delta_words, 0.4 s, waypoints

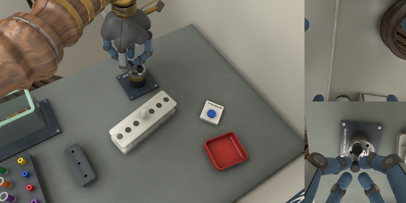R -58 564 476, 0 100 0, -15 0 -99, 24, tips 0 -22 179, 21 0 179, 0 21 178, -22 0 179. L -165 578 964, 0 100 -1, -6 -1 -100, 195, tips 0 110 179, 110 0 179, 0 -110 179, -110 0 179. Base. Camera 688, 2 86 50, 100 -2 0

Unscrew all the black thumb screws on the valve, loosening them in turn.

R down 4 tipaway 0 close 2t500503500i497500500m500498500r503500500 L right 0 tipaway 0
